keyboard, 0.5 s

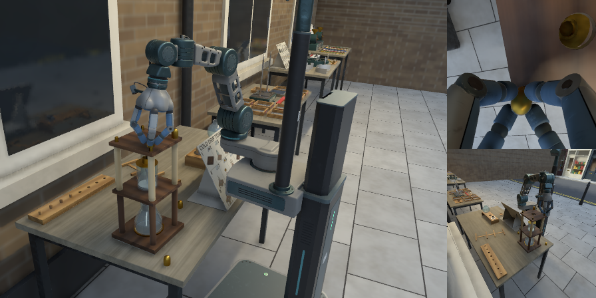R -201 421 1053, -11 99 -12, 98 13 17, 19, tips 0 -19 157, 18 0 157, 0 19 157, -20 0 157. Base. Camera 835, 2 39 92, 100 -6 0

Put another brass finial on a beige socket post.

> d1 f11 x15 index 0 -1 0 ring 0 -1 0
